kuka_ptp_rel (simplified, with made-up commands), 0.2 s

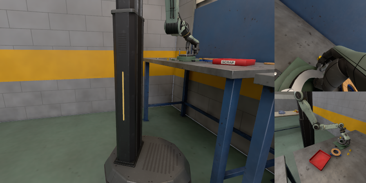R joints -80 22 81 -30 -77 49, 277 607 919, 4 2 -100, 86 51 4, 34, tips 19 30 148, 32 83 149, 8 85 149, -13 49 73. Torso joints 746. Base. Camera 151 -890 942, -24 94 -26, 97 25 1

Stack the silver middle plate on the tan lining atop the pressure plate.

PTP_REL {A1 0.67, A2 0.90, A3 0.13, A4 2.04, A5 -1.78, A6 -1.18}
GRIP(20.0)
SET_ring({ring_x 0.0, ring_y 1.0, ring_z -1.8})
